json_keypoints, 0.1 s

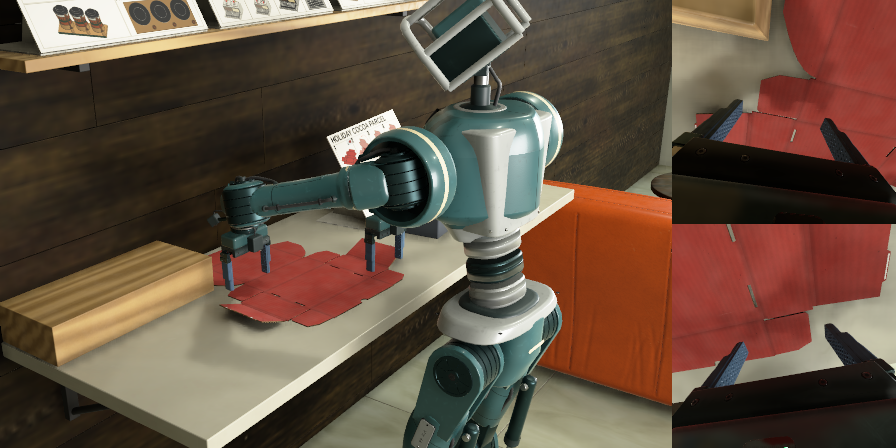R 359 -133 47, -1 3 -100, 1 -100 -3, 107. L 551 154 48, 1 -4 -100, 1 -100 4, 109. Base. Camera -780 1362 830, 62 -71 -34, -76 -65 -1
{"right": {"points": [359.2, -137.5, 167.3, 357.6, -69.8, 49.5, 359.5, -197.1, 45.2]}, "left": {"points": [549.7, 158.3, 168.0, 551.2, 89.4, 50.5, 549.9, 218.3, 45.7]}, "base": [0.0, 0.0, 0.000]}

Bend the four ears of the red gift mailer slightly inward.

{"right": {"points": [358.8, -137.7, 141.3, 357.5, -69.8, 23.6, 359.5, -197.2, 19.1]}, "left": {"points": [549.4, 158.3, 142.0, 551.2, 89.4, 24.5, 549.8, 218.2, 19.7]}, "base": [0.1, 0.0, 0.000]}
